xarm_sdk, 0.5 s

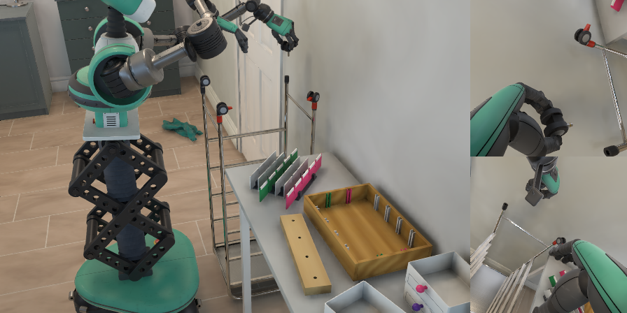R 428 59 394, 0 0 -100, 100 0 0, 96, tips 15 -12 123, 21 106 124, 4 106 125, -13 107 122, -28 104 102. L 700 189 351, 44 33 -84, -60 80 0, 30, tips 15 -21 124, 23 -67 125, 7 -66 125, -10 -43 56, -22 -41 51. Base. Camera 104 -1673 927, 17 86 -49, 98 -21 -3
right.set_servo_cartesian([427.7, 58.7, 394.5, -179.9, 0.2, 90.0])
right.set_gripper_position(850)
right.move_thumb(15.0, -12.0, 123.1)
right.move_index(21.1, 105.6, 124.2)
right.move_middle(4.0, 106.3, 125.3)
right.move_ring(-12.5, 106.7, 121.6)
right.move_little(-28.1, 104.4, 102.2)
left.set_servo_cartesian([699.8, 188.7, 351.1, 179.7, 33.2, -143.5])
left.set_gripper_position(270)
left.move_thumb(14.8, -21.0, 124.3)
left.move_index(23.4, -66.6, 125.4)
left.move_middle(6.8, -66.4, 125.5)
left.move_ring(-10.0, -42.7, 55.9)
left.move_little(-21.8, -41.4, 50.7)
base.move(0.0, 0.0, 0.0)

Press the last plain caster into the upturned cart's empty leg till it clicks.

right.set_servo_cartesian([427.0, 57.1, 394.9, -179.9, 0.1, 90.0])
left.set_servo_cartesian([699.0, 187.2, 352.2, 179.6, 33.3, -143.5])
left.set_gripper_position(141)
left.move_thumb(15.1, -36.9, 120.6)
left.move_index(22.5, -59.2, 123.6)
left.move_middle(6.0, -57.8, 122.6)
left.move_ring(-10.3, -42.1, 56.1)
left.move_little(-21.0, -40.6, 51.1)
base.move(5.3, 41.8, 2.4)
